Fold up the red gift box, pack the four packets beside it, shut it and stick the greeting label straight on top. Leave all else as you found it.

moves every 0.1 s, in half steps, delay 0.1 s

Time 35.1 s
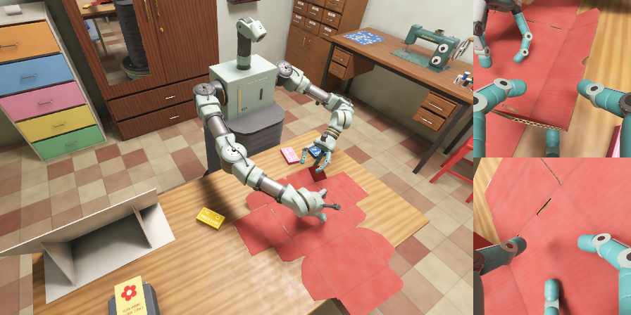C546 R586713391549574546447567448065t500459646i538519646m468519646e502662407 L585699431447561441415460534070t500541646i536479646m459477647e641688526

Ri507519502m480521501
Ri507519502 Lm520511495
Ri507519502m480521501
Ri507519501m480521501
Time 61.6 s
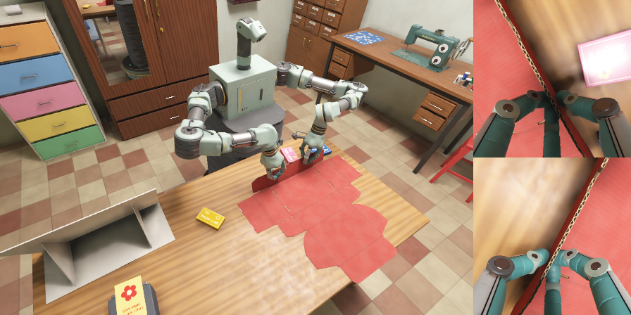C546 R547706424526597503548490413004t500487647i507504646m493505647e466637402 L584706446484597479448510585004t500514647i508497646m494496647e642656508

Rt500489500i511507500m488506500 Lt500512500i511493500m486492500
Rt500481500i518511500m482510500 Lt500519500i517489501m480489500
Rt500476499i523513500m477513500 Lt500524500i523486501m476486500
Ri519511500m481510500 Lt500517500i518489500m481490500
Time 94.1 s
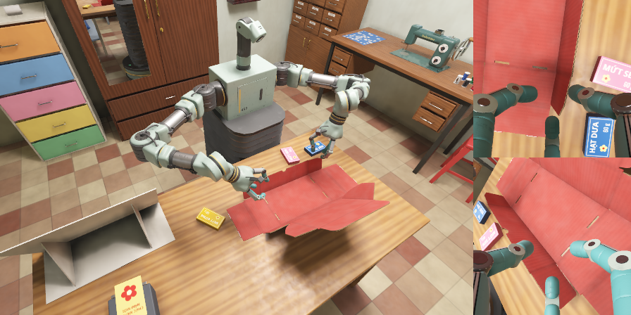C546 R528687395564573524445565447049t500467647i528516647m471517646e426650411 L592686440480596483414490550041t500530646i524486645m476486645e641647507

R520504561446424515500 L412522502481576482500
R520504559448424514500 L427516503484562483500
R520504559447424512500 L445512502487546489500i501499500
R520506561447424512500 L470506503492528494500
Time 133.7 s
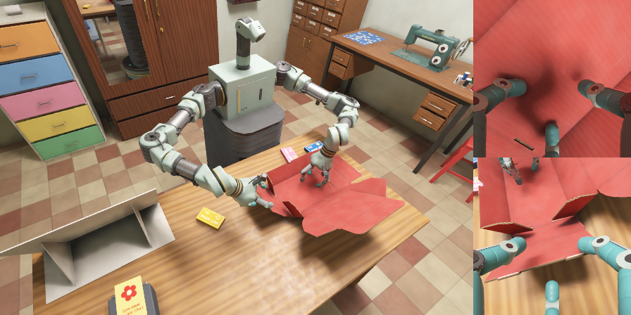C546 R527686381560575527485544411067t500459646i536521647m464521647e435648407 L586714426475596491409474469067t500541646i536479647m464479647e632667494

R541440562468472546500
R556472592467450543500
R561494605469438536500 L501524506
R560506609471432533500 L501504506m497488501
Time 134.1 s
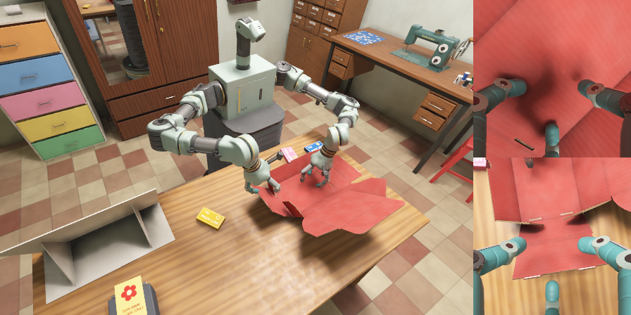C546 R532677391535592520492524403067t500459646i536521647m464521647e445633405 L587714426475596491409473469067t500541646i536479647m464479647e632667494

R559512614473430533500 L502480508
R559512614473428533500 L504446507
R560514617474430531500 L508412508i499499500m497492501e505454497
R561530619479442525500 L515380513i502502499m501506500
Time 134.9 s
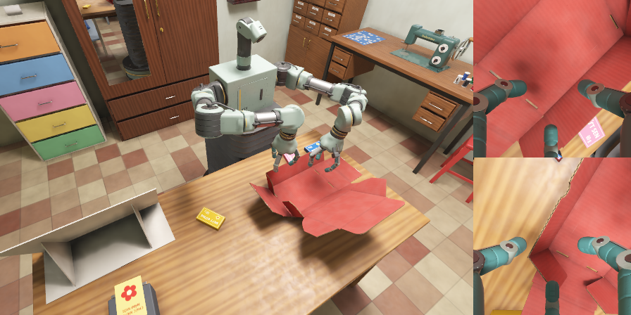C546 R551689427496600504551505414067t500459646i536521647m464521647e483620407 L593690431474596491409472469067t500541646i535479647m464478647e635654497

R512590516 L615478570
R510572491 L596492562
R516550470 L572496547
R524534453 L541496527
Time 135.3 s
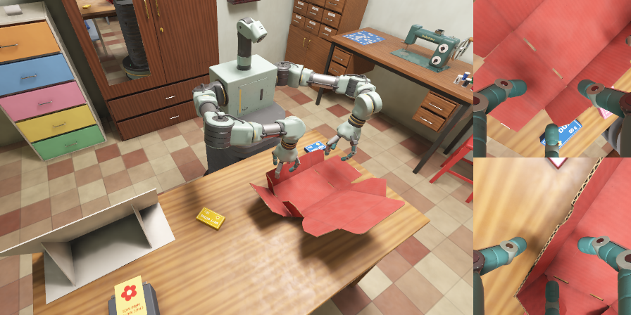C546 R554703429496600504551506414067t500459646i536521647m464521647e490629406 L611687441474596490409472469067t500541646i536479647m464479647e643649511

R527528449
R525530455
R517536465
R509540477
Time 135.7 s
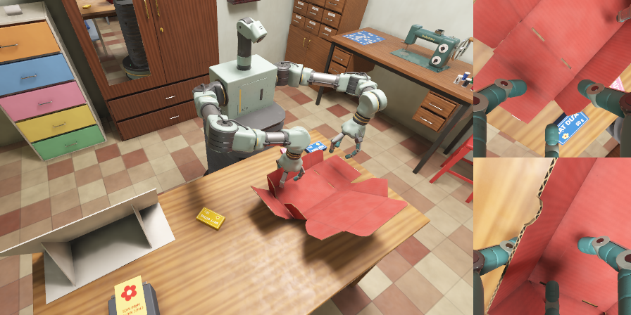C546 R558709421496600505551506414067t500458646i536521647m464521647e493633406 L615686444474596491409472469067t500541646i536479647m464479647e645648516

R506538488500500498500
R501534496
R500528500 L498500500
R498520500 L508510492494496510500e502530500
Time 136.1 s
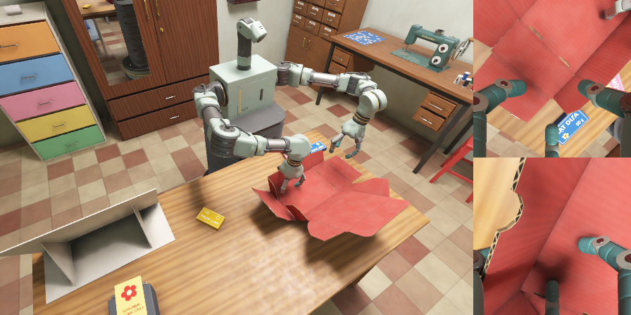C546 R560715419497600505551506414067t500458646i536521647m464521647e494638405 L615686444474596491409472469067t500541646i536479647m464479647e645648516

L521524483488492519500
L540542468479486536500
Rt500501500 L552556457474482545500
L561564451467478553500
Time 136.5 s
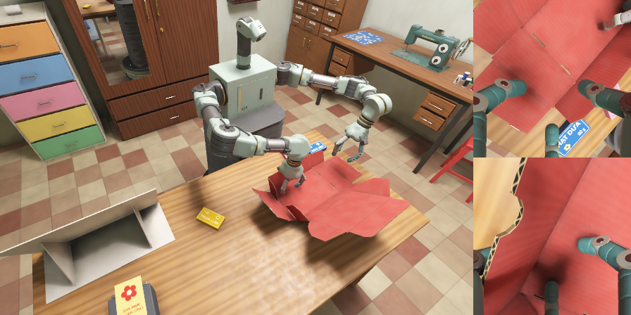C546 R560715419498600503551504414067t500458646i535520646m464520646e494638405 L619691441463591482415459467067t500541646i536479647m464479647e646654517

L564566448466478555500
Ri501502501 L564568448466476555500
L560568447466478555500
Rm501502501 L543564445467478551500
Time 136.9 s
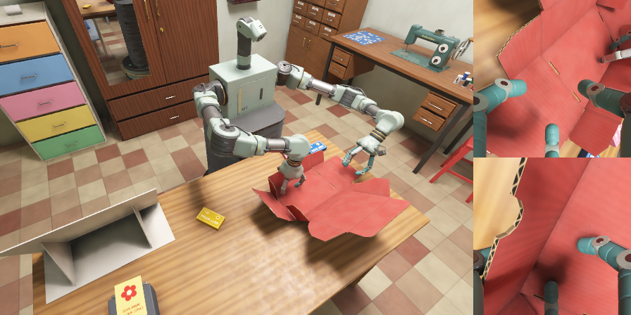C546 R560715419497600503551504414067t500458646i535520646m464520646e494638405 L629701431441570461437429469067t500541646i536479647m464479647e645670521

L516554447471480544500
Ri501502502 L474532459480486529500
Rt500502501i501503502 L440508479491492514500
Rm502502501 L424476509503492503500
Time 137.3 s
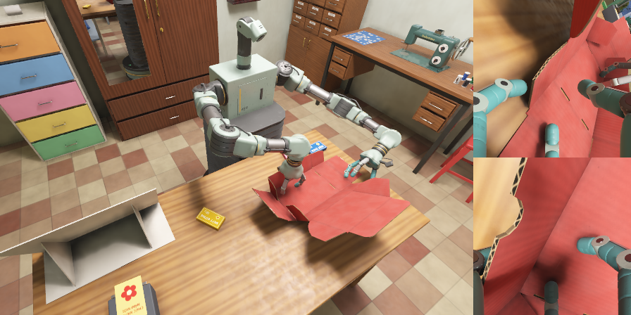C546 R560715419498600503551504414067t500458646i535520646m463520646e494638405 L631709423431548445458412476067t500541646i536479647m464479647e641683518

L423456532512488497500
Rt500501500i502503502m502503501 L427446538519482495500
L422448526524478498500
Rt500501499 L419456506527474500500
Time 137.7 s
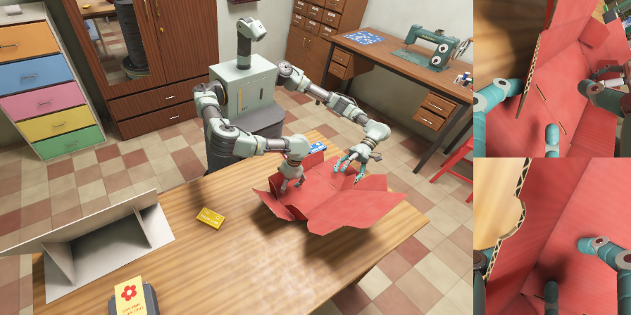C546 R560715419498600503551504414066t500459647i535520647m463520647e494638405 L619703427436552444460415467069t500541646i537478647m464479647e642686527

Rt500500499i503503501m503502501 L417464488528470504500i498502499
L417476470524468505500i497503499e489502463
Rm503503501 L418486457517466504500
Ri503504501 L426500445511470502500
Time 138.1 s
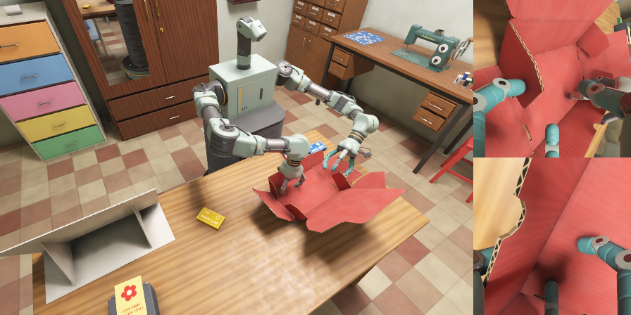C546 R560715419498600503551504414066t500459646i535520647m464520647e494638405 L606698425445560442468420449068t500541646i537479646m464479647e643684527

L437510441504474499500i497502500
L452518441499480496500i498502500
Ri503504501m503503501 L465520448497486495500
Rt500499500 L480516466497492495500
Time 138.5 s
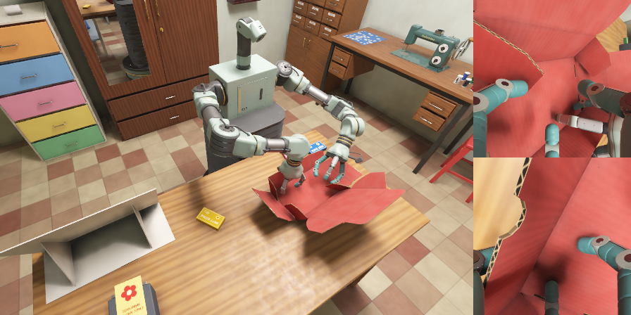C546 R560715419498600503551504414066t500459646i536520646m464520647e494638405 L596700415454562436476422442066t500541646i534480646m464479647e639686518

L492506485
L508494515500502502500i501500501
Ri503505502 L522482540503508505500i501499501
Rm502504501 L548476565501520506500
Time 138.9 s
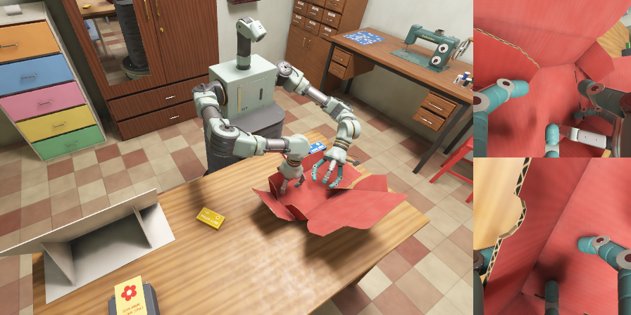C546 R560715419498600503551504414067t500458646i536520646m464520647e494638405 L595701413456562435476422443066t500541646i534481647m464479647e637688515

L569478578499530504500i501499500
Ri503505501 L595486583494534501500i501499500
L609496581491532498500
L608502584486528491500
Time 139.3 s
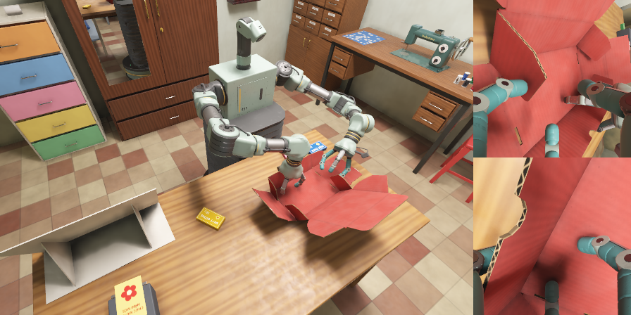C546 R560715419498600503551504414067t500458646i536520647m464520647e494638405 L607698426445560442469421448067t500541646i535480647m464479647e643684525

L592504586478528483500
Ri503506501 L555506580467532471500
L521506571458538460500
L492508563452542454500
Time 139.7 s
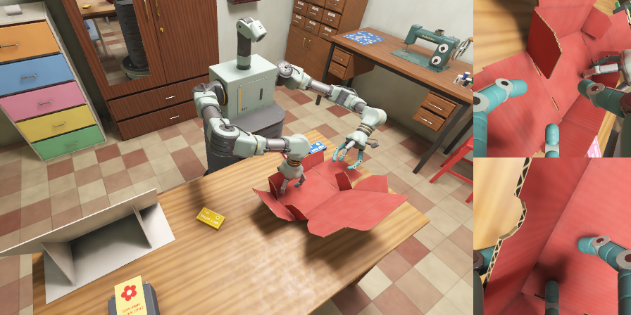C546 R560715419498600503551504414067t500458646i536520646m464521647e494638405 L621699440442558443452419465067t500541646i535480647m464479647e647681539

L481510562452544452500
L481510560452544452500
L480510562452544452500
Ri503506502 L473508568455540457500
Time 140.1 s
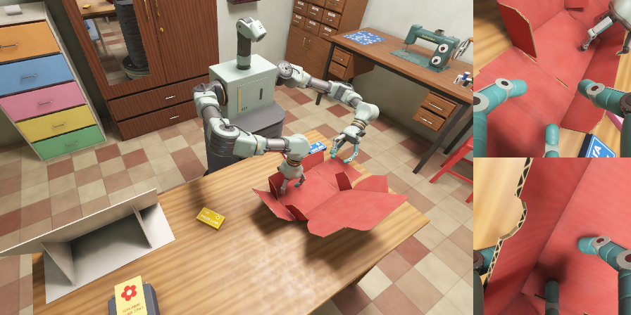C546 R560715419498600503551504414067t500458646i536521646m464521647e494638405 L618701450444558441427432501067t500541646i535480647m464479647e647681552

L462506576460534462500
L457504573474524475500
L457500563
L470498538
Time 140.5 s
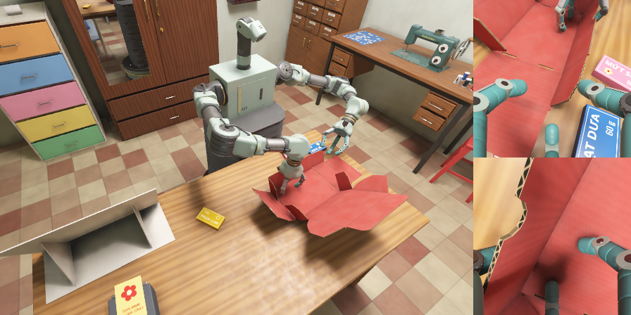C546 R560715419498600503551504414067t500458646i535521647m464521647e494638405 L613702462446557439417451528067t500541646i535480647m464479647e646679566

L482498519
Rm503503500
Ri504506501
hold
hold
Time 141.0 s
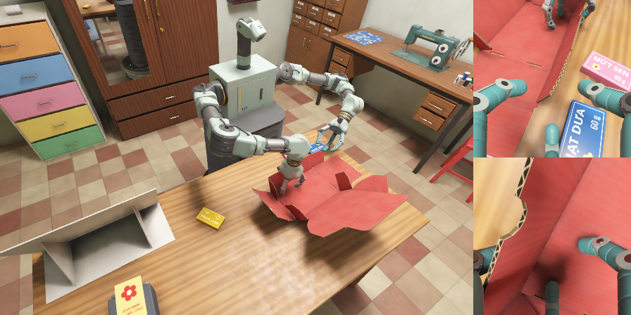C546 R560715419498600503551504414067t500458646i535521646m464521646e494638405 L610702466445557439417452529067t500541646i535480647m464479647e646677571

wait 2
Rm503503501 L499500496
Ri505506502
hold
L498498499
hold
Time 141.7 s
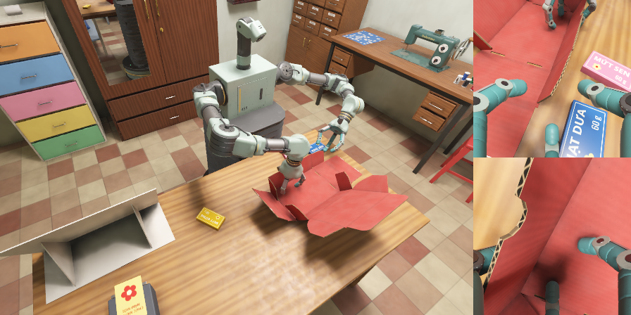C546 R560715419498600503551504414067t500458646i536521646m464521646e494639405 L610702465445557439418452529067t500541646i535480647m464479647e646678570

hold
Rm502502501 L480506492500494500500
L459512483500488500500
L440510463500488500500
L441498442
Ri505506502 L472482422500500500500
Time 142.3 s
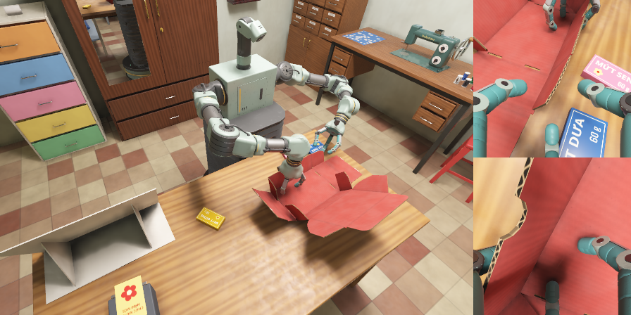C546 R560715419498600503551504414067t500458646i536521646m464521646e494639405 L605704463448557437416452525067t500541646i535480647m464479647e646680569

L504472411500506500500
L517468404500510500500
L506470400500512500500
L479474402500512498500
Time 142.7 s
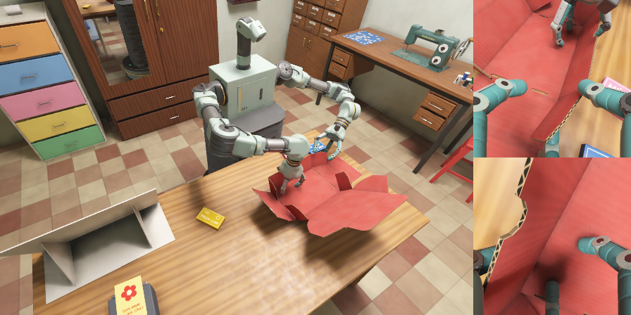C546 R560715419498600503551504414067t500458646i536520646m464521646e494638405 L603701449447557438417451527067t500541646i535480647m464479647e646684553

L454482408500512498500
L430490428500512498500
L416498448500512500500m502500499e474520416
Ri506506502 L418504472500510500500m503500499
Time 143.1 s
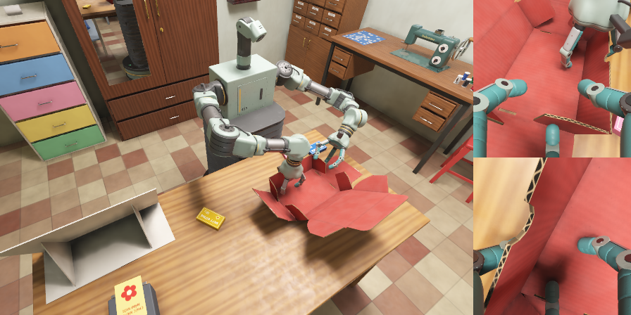C546 R560715419498600503551504414067t500458646i536520646m464521646e494638405 L598697434442557442419452533067t500541646i535480647m463479647e644685534

L429506488500508500500
L454506496m501501500
Rm502502501 L480502501
Ri505507502 L519496502500498500500m500502500
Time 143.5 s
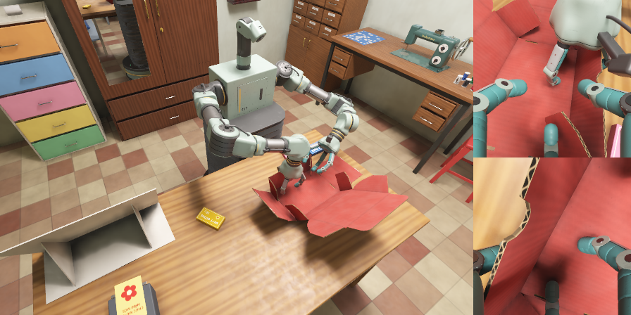C546 R560715419498600503551504414067t500458646i536520647m465521646e494638405 L586698430439558445421452537066t500541646i535480647m465478646e641688526

L555490508500494500500
L593490530500488500500
Rm501502501 L613488552500486500500m499501501
L606472560
